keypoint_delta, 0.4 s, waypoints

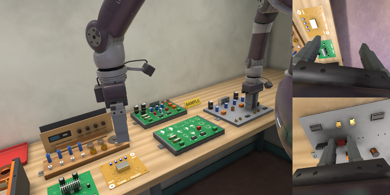R 474 464 930, 0 100 0, -88 0 -48, 29. L -90 247 453, 0 100 0, 15 0 -99, 94. Base. Camera 482, -4 36 93, 99 11 0

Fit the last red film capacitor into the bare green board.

R500500499474500487525500514 L500500500 B500500500
